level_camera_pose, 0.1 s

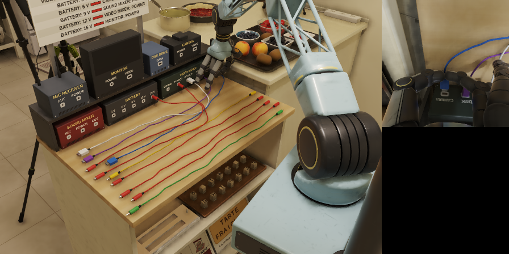R 126 785 1481, -1 100 10, -73 6 -69, 0, tips 0 -13 158, 30 112 167, 0 8 161, -30 112 167. Camera 832, 0 59 81, 100 0 0
R531696620499600510427506431000t500500500i500500500m500500500r500500500

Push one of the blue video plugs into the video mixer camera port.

R532695621499600510427506432000t500503498m500494496
